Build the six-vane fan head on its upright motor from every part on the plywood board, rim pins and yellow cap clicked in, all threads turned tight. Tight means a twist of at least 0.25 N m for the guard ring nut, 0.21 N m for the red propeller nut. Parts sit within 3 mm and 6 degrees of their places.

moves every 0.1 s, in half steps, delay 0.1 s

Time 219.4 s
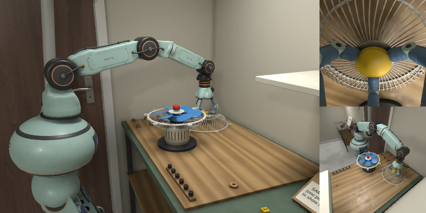C515 R554598590499600500537501407042t500472633i525516632m475516632e482509552

R500490500t500513495i479489488m521490488
R500488500
hold
hold
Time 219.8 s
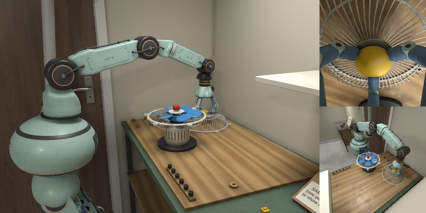C515 R554596589498600500537500407042t500471634i525516632m475515632e482508552

hold
R500506498498502500500
R500512496496502498500
R500514498
R498512498
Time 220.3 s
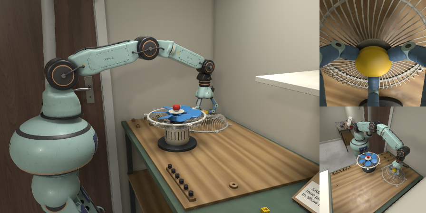C515 R554598589499600498536498407042t500471634i525516632m475516632e482509552

R500512498
R500512498
hold
hold
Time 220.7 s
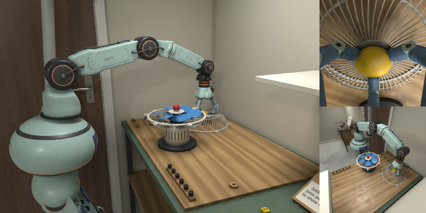C515 R554598589499600499536499407042t500471633i525516632m475516632e482509552

R500500498
R500490498
R500490498
hold
hold
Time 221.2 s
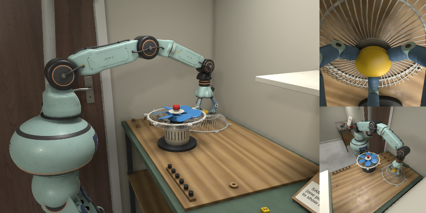C515 R554596589499600498536498407042t500471634i525516632m475516632e482508552

Rt500514494i478489487m521491488
hold
R500506502498500500500
R500512502496498498500
R500514502
